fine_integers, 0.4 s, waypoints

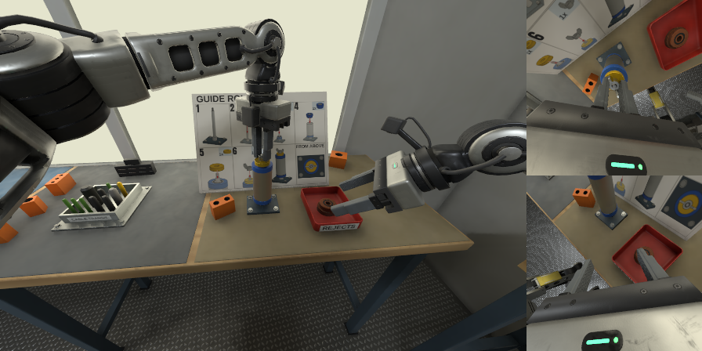R 405 -166 919, 35 62 -71, 87 -50 0, 78. L 503 2 969, 0 0 -100, -65 -76 0, 17. Base. Head 0 34. Camera 128 0 1159, 83 0 -56, 0 -100 0
40540,-16570,91874,-22422,-13003,-9299,7774,50309,210,96851,29481,-10842,-22,1746,0,0,0,2,5945

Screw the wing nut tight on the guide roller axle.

40573,-16560,91859,-22525,-12915,-9285,7774,50312,261,96836,29306,-11482,-38,5553,-27,4,-1,2,5966
